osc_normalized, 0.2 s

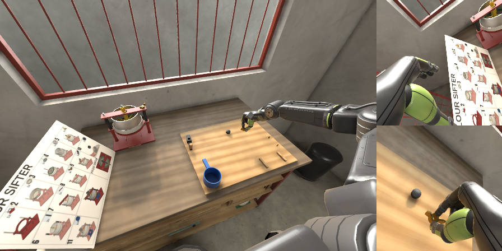R 531 -516 111, 0 1 -100, 100 -7 0, 3, tips 15 35 124, 15 61 125, 7 44 64, -10 42 58, -22 41 52. L 375 343 415, 1 0 -100, -98 -17 -1, 96, tips 15 12 123, 21 -106 124, 4 -106 125, -13 -107 122, -28 -104 102. Base. Head -19 42. Camera 102 -28 642, 70 -24 -67, -33 -94 0

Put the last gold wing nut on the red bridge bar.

[-0.024, -0.057, 0.125, 0.000, -0.001, -0.330, 1.00, 0.002, 0.010, -0.006, 0.002, -0.007, -0.004, 0.000, 0.003, -0.008, 0.000, 0.005, -0.010, 0.000, 0.000, 0.000, 0.000, 0.000, 0.000, 0.000, 0.000, 0.000, -1.00, 0.000, 0.000, 0.000, 0.000, 0.000, 0.000, 0.000, 0.000, 0.000, 0.000, 0.000, 0.000, 0.000, 0.000, 0.000, 0.000, 0.000, 0.000, 0.000, 0.000]
